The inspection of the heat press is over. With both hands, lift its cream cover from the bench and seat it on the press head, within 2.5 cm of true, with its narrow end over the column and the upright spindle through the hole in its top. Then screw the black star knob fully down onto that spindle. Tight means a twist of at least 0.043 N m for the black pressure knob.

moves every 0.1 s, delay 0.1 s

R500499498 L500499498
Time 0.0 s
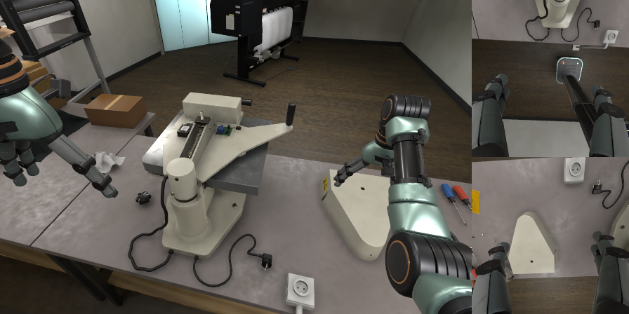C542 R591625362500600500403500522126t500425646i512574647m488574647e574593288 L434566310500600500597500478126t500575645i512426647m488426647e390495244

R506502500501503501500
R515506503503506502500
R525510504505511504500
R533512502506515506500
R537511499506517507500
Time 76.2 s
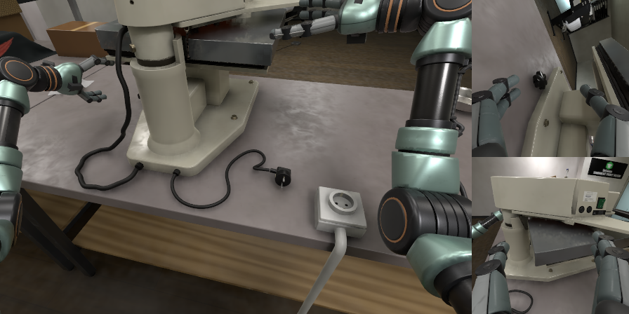C542 R527526380416517552551487585126t500425645i512573647m488574647e568575296 L397576425536540584557419514095t500556646i512444646m488444646e395584304

L500509496499508517500
L501509496499508517500
L502510495499508517500
L502510495499509517500
L502509495499509516500
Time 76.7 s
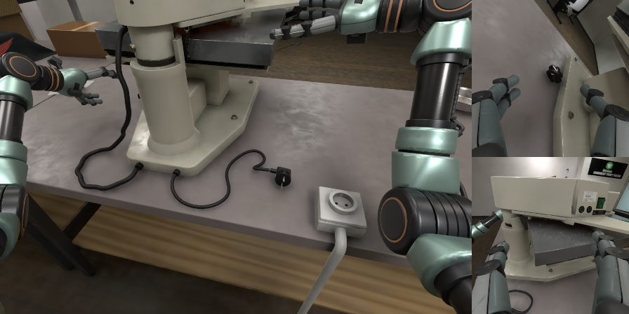C542 R527526380416517552551487585126t500425645i512573647m488574647e568575296 L397582423534552578580441504095t500556646i512444646m488444646e397583306

L502509494499509516500
L502508493498509516500
L502507493498509517500
L502506493498509517500
L501504493498509516500
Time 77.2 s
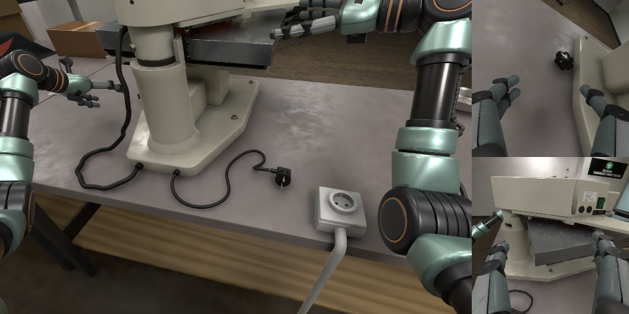C542 R527526380416517552551487585126t500425645i512573647m488574647e568575296 L398588420529564571594467491095t500556646i512444646m488444646e399583308

L501501492498509516500
L500498491498508516500
L499496491498507516500
L499495492498505513500
L500494494498503509500
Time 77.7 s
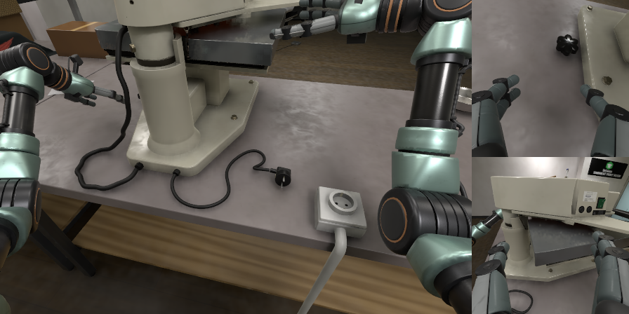C542 R527526380416517552551487585126t500425645i512573647m488574647e568575296 L397588416519573565597495477095t500556646i512444646m488444646e401583309

hold
L500497498500500501500
hold
hold
hold
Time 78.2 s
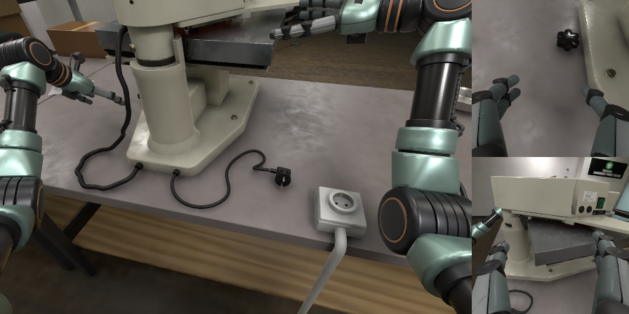C542 R527526380416517552550487585126t500425645i512573647m488574647e568575296 L397587415516575564597500476095t500556646i512444646m488444646e401582310

hold
hold
L501499500
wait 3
L506501506504501501500
L512503514508503501500
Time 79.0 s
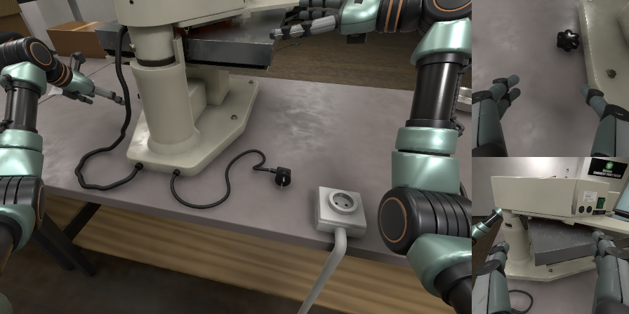C542 R527526380416517552551487585126t500425645i512573647m488574647e568575296 L397587416516575564597500476095t500556646i512444646m488444646e402583310

L517504523512504501500
L518502529515504500500
L515500531516503500500
L512498531516503499500
L509498530517502499500
